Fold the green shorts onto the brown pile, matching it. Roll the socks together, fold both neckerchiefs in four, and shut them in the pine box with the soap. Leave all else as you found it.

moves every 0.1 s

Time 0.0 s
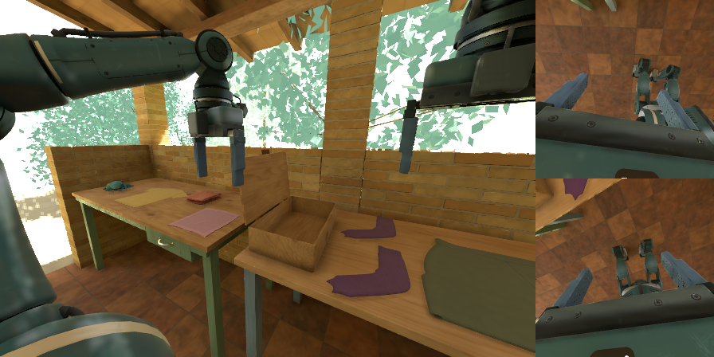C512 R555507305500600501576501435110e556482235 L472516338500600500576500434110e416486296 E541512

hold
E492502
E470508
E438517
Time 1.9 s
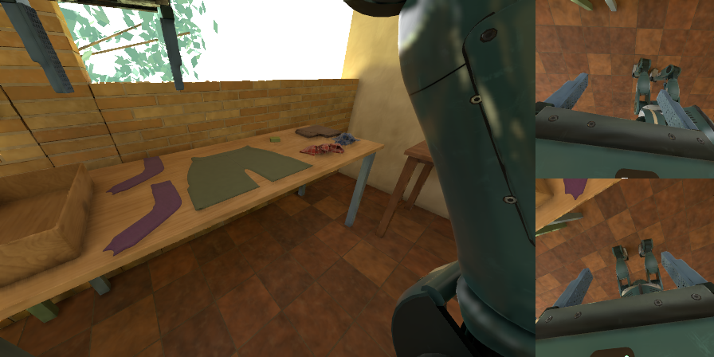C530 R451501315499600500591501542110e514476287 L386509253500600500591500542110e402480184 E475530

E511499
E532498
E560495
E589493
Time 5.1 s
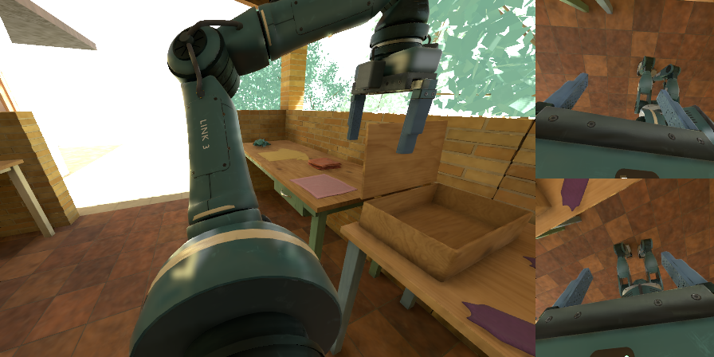C522 R589503255500600501521501402110e548478199 L543512332500600500521500402110e473483332 E578522

B526471507
B528469508
B530467509
B532466509
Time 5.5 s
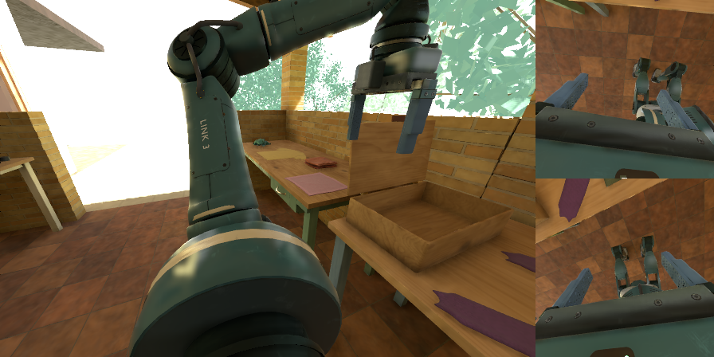C522 R589503255500600501521501402110e548478199 L543512332500600500521500402110e473483332 E578522

B533464509
B534463510
B535462511
B535461511
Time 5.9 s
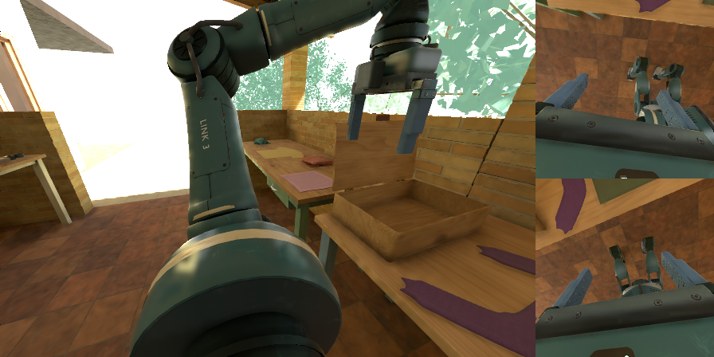C522 R589503255500600501521501402110e548478199 L543512332500600500521500402110e473483332 E578522

B536461510
B536461510
B536461511
B536461511
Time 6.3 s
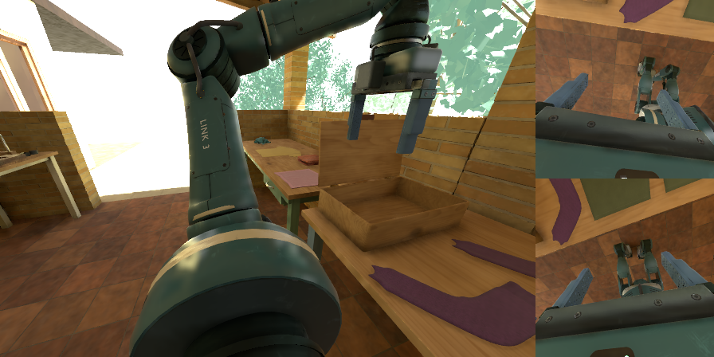C522 R589503255500600501521501402110e548478199 L543512332500600500521500402110e473483332 E578522

B535461510
B535461510
B534462510
B533464510
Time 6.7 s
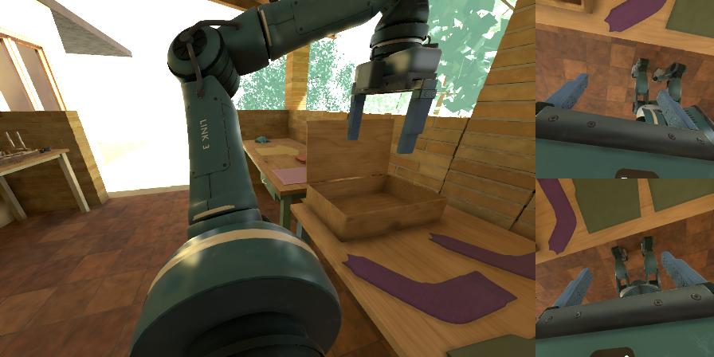C522 R589503255500600501521501402110e548478199 L543512332500600500521500402110e473483332 E578522

B531466509
B530468509
B529469508
B527470508
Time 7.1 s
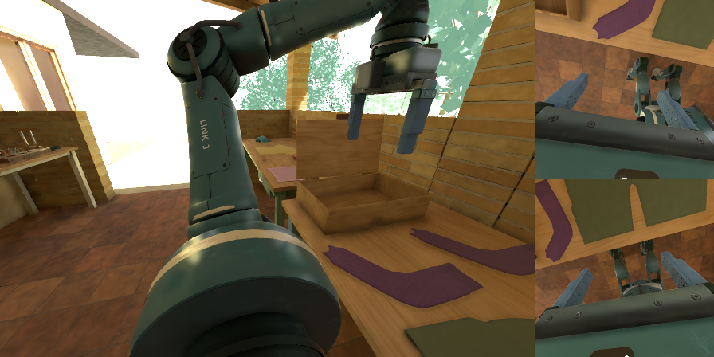C522 R589503255500600501521501402110e548478199 L543512332500600500521500402110e473483332 E578522

B524473507
B522475507
B520478506
B518481505
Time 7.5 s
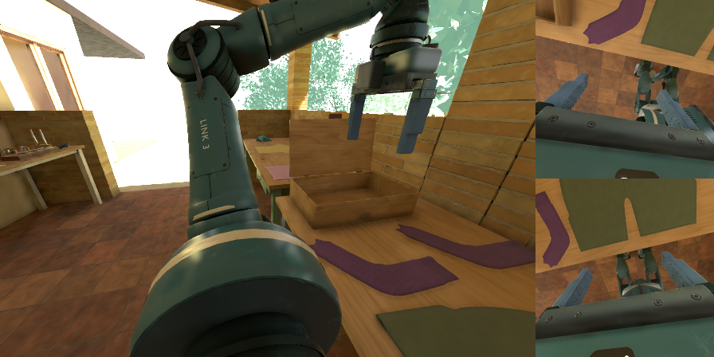C522 R589503255500600501521501402110e548478199 L543512332500600500521500402110e473483332 E578522

B515484504
B512486504
B510489503
B507492502
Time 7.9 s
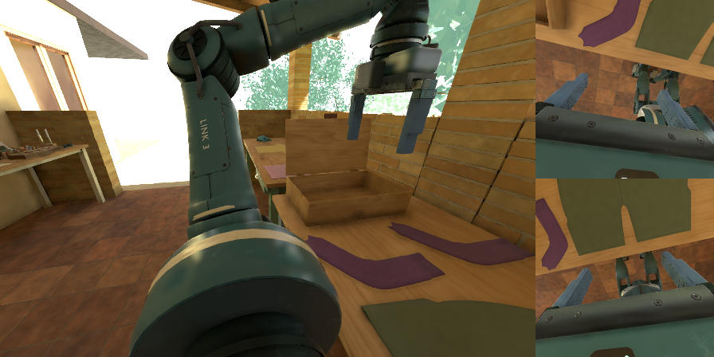C522 R589503255500600501521501402110e548478199 L543512332500600500521500402110e473483332 E578522

B504495501
hold
hold
hold
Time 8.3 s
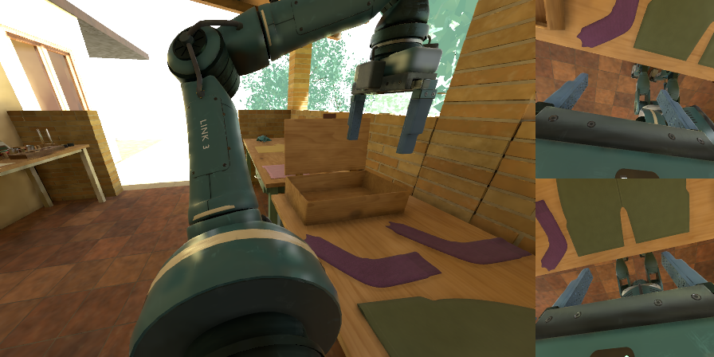C522 R589503255500600501521501402110e548478199 L543512332500600500521500402110e473483332 E578522

hold
hold
E498501
E485503
E463506
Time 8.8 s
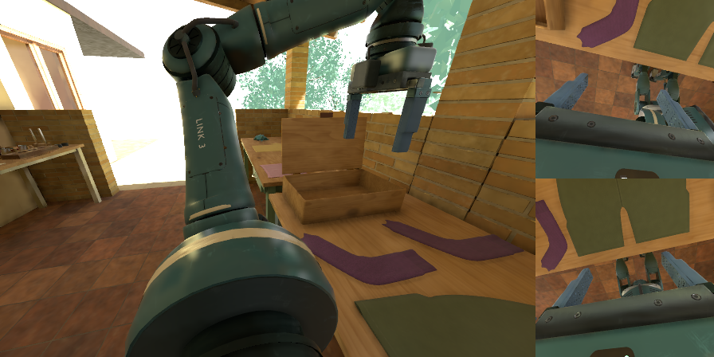C522 R589503258500600501524501403110e549478201 L540512333500600500524500403110e470483331 E576522

E434510
E405514
E378519
E357522
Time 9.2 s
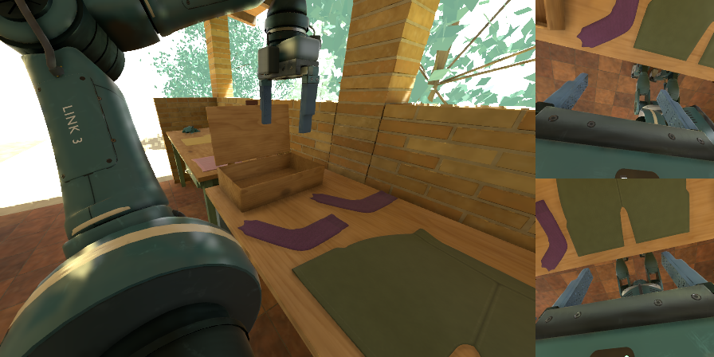C526 R570502293500600501561501421110e556477224 L495511342500600500560500420110e431481312 E553526

E341525
E333526
E333526
E339525
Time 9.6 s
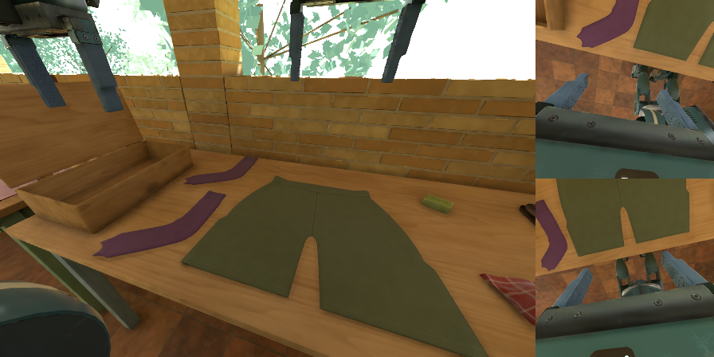C532 R511500326499600501598501479110e545475266 L422509315500600500598500479110e393479251 E512532

E352523
E371520
E397516
E427511
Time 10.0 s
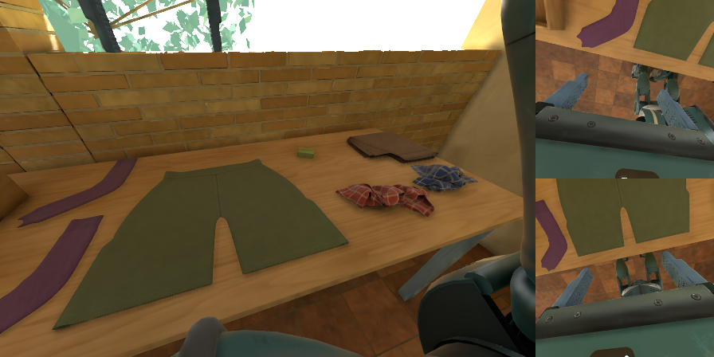C537 R459498321499600500594501533110e520473287 L389507265500600500594500533110e398477195 E481537

E458507
hold
hold
hold
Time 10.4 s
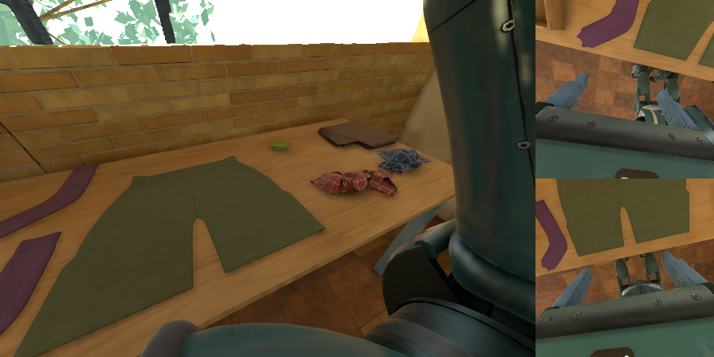C538 R451498317499600500590501543110e514473289 L386507254500600500591500542110e402477186 E475538

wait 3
E503502
E521518
E550544
E578568
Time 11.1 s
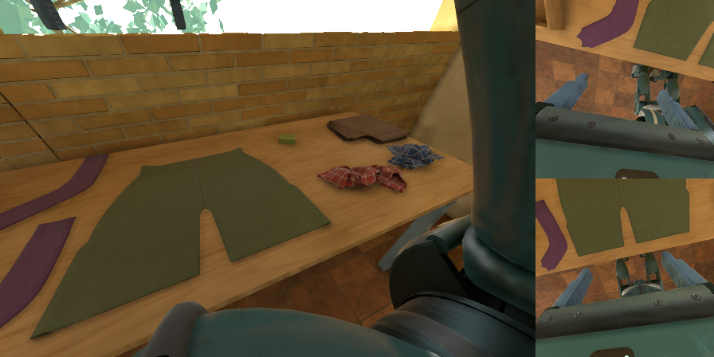C542 R457497321499600500593501536110e518472288 L388506263500600500594500535110e399476194 E479542

E589578
E577568
E549543
hold
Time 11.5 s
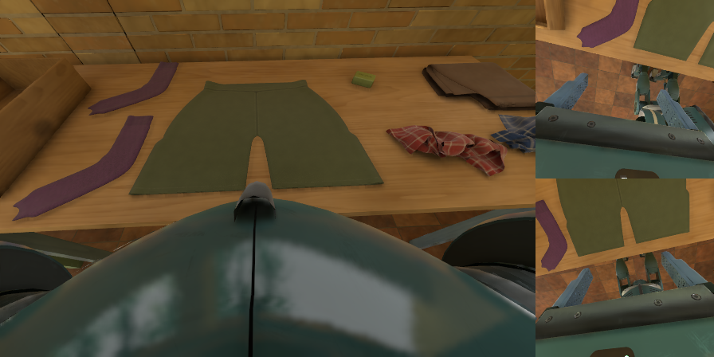C559 R488492333499600500600501504110e535467283 L404501301500600500600500503110e392472232 E498559

hold
hold
hold
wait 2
R500499500 L500499500
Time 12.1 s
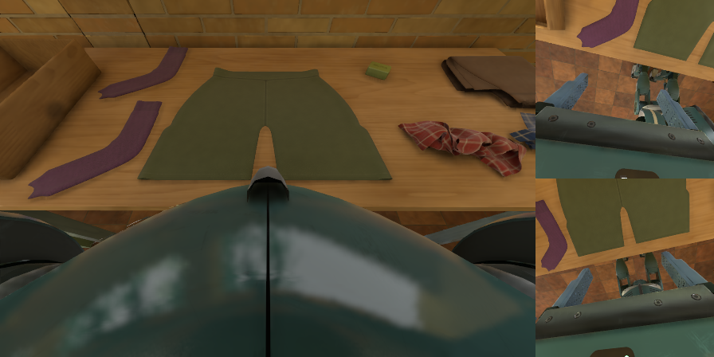C560 R490492334499600500600501501110e537467282 L406501304500600500600500500110e391471235 E500560

R500494500e500494500 L500494500e500494500
R500486500e500485500 L500486500e500485500
R500478500e499480500 L500478500e500479500
R500473500e497480502 L500474500e502477501
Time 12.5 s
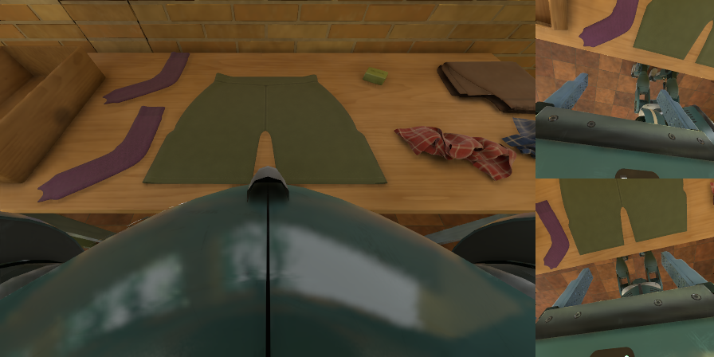C560 R491491334499600500600501501110e536468282 L406500304500600500600500500110e392472236 E500560

R500474500e497481502 L500474500e502477501
R500479500e499480501 L500478500e500479500
R500481500e501479500 L500481500e499480500
R500483500e502478499 L500483500e498480499
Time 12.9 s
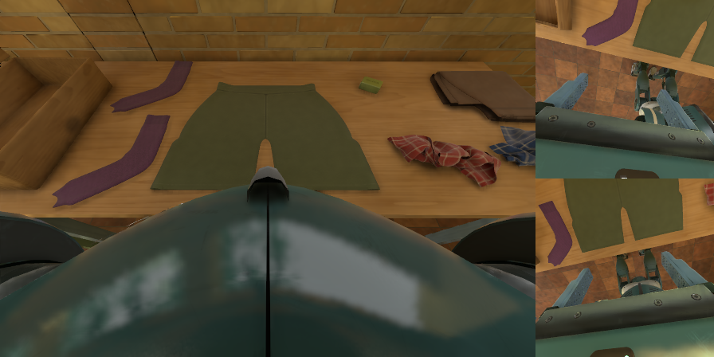C560 R491490334499600500600501501110e536469283 L406499304500600500600500500110e392472236 E500560

R500489500e504479498 L500488500e498484499
R500496500 L500496500
hold
hold
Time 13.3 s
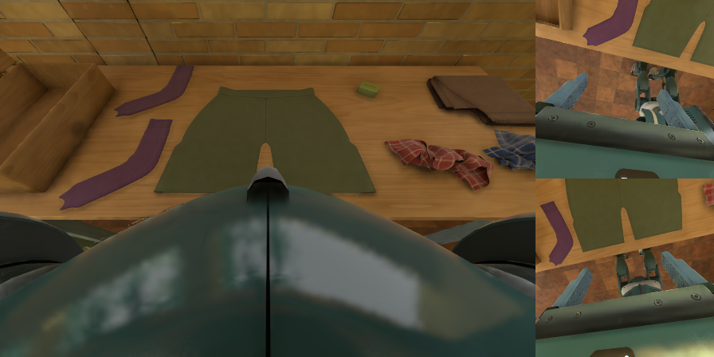C560 R490492334499600500600501501110e537467282 L406501304500600500600500500110e391471235 E500560

hold
hold
B500499501
B499497503
B498494507
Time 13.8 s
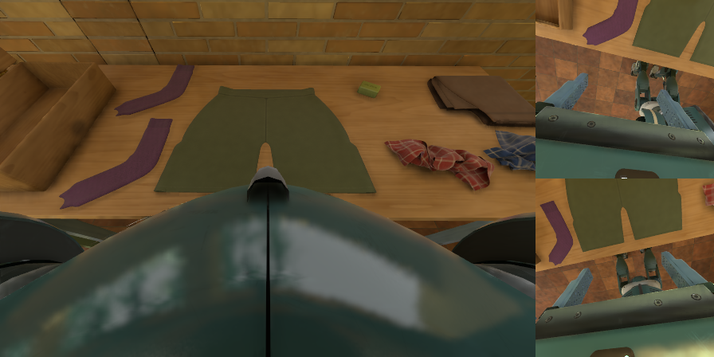C560 R490492334499600500600501501110e537467282 L406501304500600500600500500110e391471236 E500560

B497489512
B496485517
B495481521
B495478524
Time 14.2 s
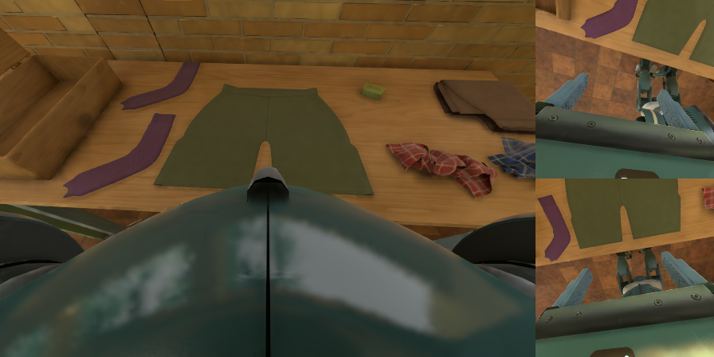C560 R490492334499600500600501501110e536467282 L406501304500600500600500500110e390471237 E500560

B494475527
B494473530
B493470533
B493467536
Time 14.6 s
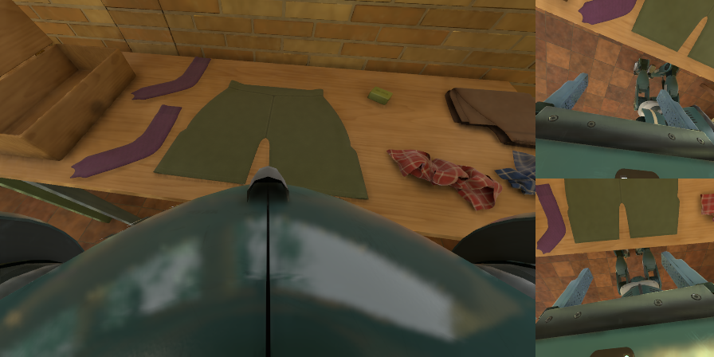C560 R490492334499600500600501501110e536467282 L406501304500600500600500500110e390471237 E500560

B492465539
B492464541
B491463542
B491461542
